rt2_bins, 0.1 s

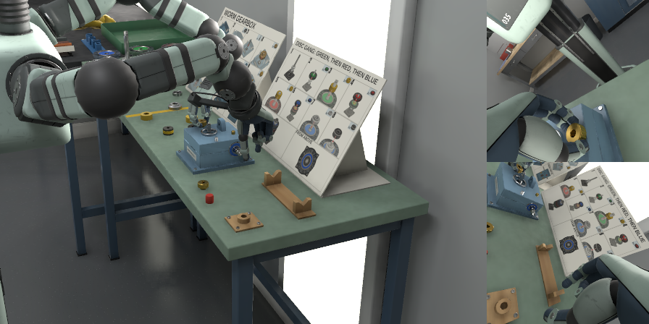R 450 -312 171, 0 0 -100, 82 58 0, 20, tips 13 16 105, 13 62 105, 5 37 62, -9 34 55. L 487 84 90, 0 0 -100, 89 45 0, 19, tips 14 -24 104, 20 -56 105, 5 -55 105, -9 -36 47. Base. Camera -51 -1400 695, 37 83 -42, 92 -40 1

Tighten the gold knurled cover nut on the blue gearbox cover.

0 128 128 128 128 128 128 190 128 128 128 128 128 128 128 128 128 128 128 128 129 128 128 127 128 117 194 128 128 128 128 128 128 128 126 128 128 128 128 128 128 128
